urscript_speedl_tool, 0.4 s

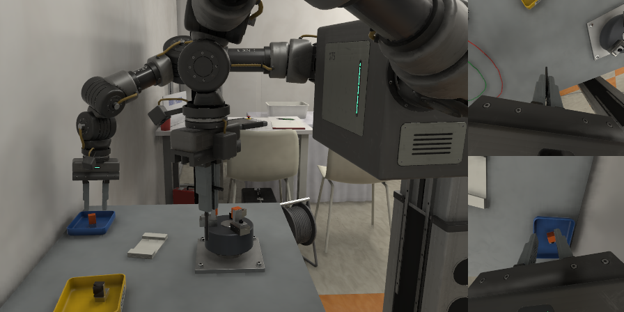R -358 381 980, -8 100 -4, -93 -9 -35, 32. L -40 226 594, 0 100 0, 60 0 80, 4. Base. Camera 457, 0 25 97, 100 0 0

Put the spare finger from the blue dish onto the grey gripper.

speedl(in_tool([-0.042, 0.020, 0.030, 0.00, -0.01, -0.03]), a=5) # right
rq_move(180) # right
speedl(in_tool([0.000, 0.000, 0.000, 0.00, 0.00, 0.00]), a=5) # left
rq_move(255) # left
set_base([0.000, 0.000, 0.000])
